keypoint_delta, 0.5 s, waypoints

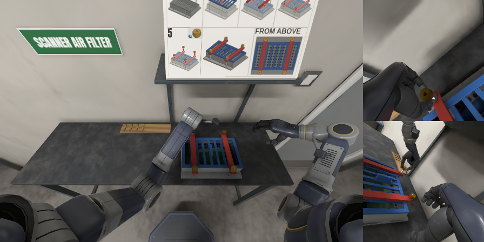R 376 504 341, -31 93 21, -76 -38 53, 65, tips 15 7 124, 21 86 126, 4 87 125, -12 87 122, -28 89 109. L 62 563 434, 0 100 0, -9 0 -100, 11, tips 15 -28 124, 16 -63 125, 6 -44 63, -10 -42 56, -22 -41 51. Base. Head 0 49. Camera 685, 0 75 66, 100 0 0

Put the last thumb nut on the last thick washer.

R500500500497498502503502498t500500500i500500500m500500500r500500500l500500500 L500503500501500510499500488t501487496i502512496m500500500r500500500l500500500 B500500500
